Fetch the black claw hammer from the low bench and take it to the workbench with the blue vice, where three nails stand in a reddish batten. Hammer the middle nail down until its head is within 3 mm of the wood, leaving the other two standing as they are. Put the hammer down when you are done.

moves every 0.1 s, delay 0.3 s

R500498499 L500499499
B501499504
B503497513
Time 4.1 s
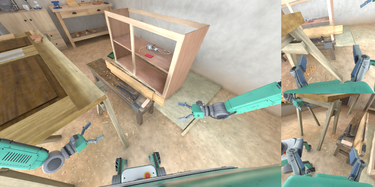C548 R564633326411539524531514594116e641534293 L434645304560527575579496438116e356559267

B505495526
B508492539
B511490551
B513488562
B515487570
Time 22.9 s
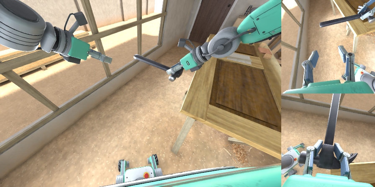C548 R543569349454577544569500572033e604465280 L465547341548564559578500437059e396460256

B532510483
B538512480
B543513478
B549514475
B553515473
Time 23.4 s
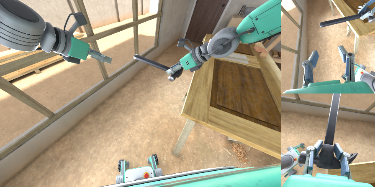C548 R542569350454577544569500572033e604465280 L465547341548564559578500437059e396460254

B557517470
B561518468
B565519466
B568520465
B571520464
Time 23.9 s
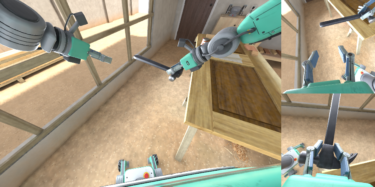C548 R543570349454577544569500572033e605465279 L465547341548564559578500437059e397460252

B573521463
B574521462
B575521461
B575521461
B575521461
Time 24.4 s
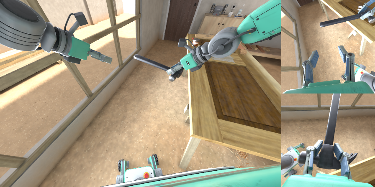C548 R543569349454577544569500572033e606465278 L465547341548564559578500437059e398460251

B574521462
B572521463
B570521464
B568520464
B566519466
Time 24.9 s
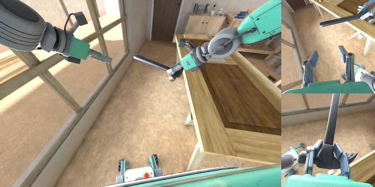C548 R543569349454577544569500572033e606465278 L465547341548564559578500437059e398460251

B562518468
B558517470
B554515472
B549514475
B544513477
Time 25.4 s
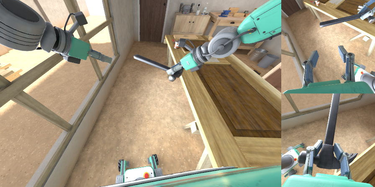C548 R543569349454577544569500572033e606465278 L465547341548564559578500437059e398460252

B538512480
B533510483
B527508486
B521507489
B514505492
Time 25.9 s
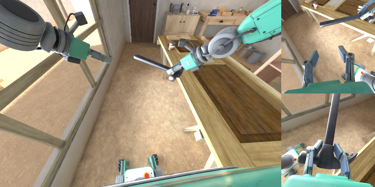C548 R543570349454577544569500572033e605465278 L465547341548564559578500437059e397460253

B508503496
hold
B504500500
B509499499
B515499498
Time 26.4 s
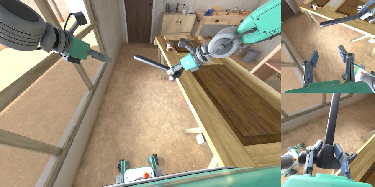C548 R543569349454577544569500572033e605465279 L465547341549564559578500437059e397460255

B520499498
B526499498
B531499498
B536499497
B541499496
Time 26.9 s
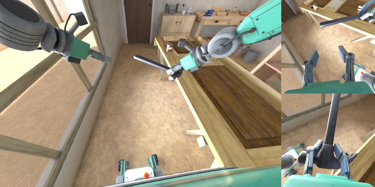C548 R543570350454577544569500572033e605465279 L465547341548564559578500437059e397460255

B545498496
B550498496
B554497495
B558497494
B561497494
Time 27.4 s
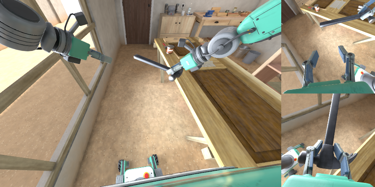C548 R543569349454577544569500572033e605465278 L465547341548564559578500437059e397460254

B564498495
B568498494
B570497494
B573497493
B575497493
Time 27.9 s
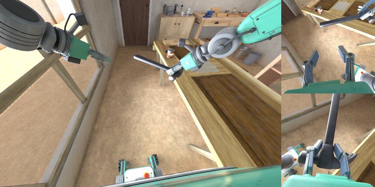C548 R543569349454577544569500572033e605465277 L465547341548564559578500437059e397460253

B577497493
B578496493
B578496493
B579496493
B579497493
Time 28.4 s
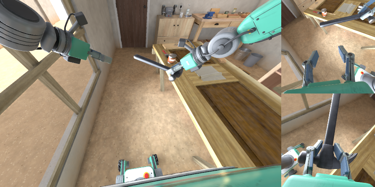C548 R543569349454577544569500572033e605465276 L465547341548564559578500437059e397460252

B580497493
B578497493
B578497493
B576497493
B575497494
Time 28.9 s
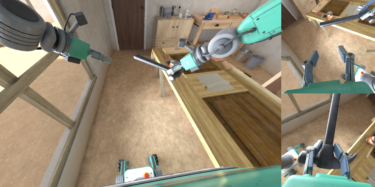C548 R543569349454577544569500572033e605465276 L465547341548564559578500437059e397460251

B572496494
B570497494
B567497494
B564497494
B561497494
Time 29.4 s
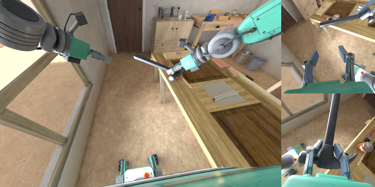C548 R543569349454577544569500572033e605465276 L465547341548564559578500437059e397460252

B557498495
B553498495
B549498496
B545498496
B540499497
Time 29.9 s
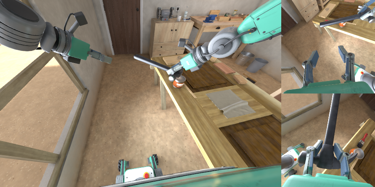C548 R543570349454577544569500572033e605465277 L465547341548564559578500437059e397460253

B535499497
B530499497
B524499497
B519499498
B514499499
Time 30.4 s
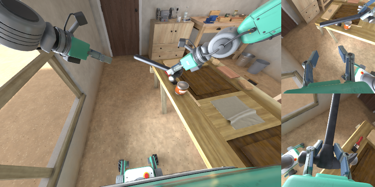C548 R543570349454577544569500572033e605465278 L465547341548564559578500437059e396460254

B509499500
hold
B503500499
B506501499
B512501498
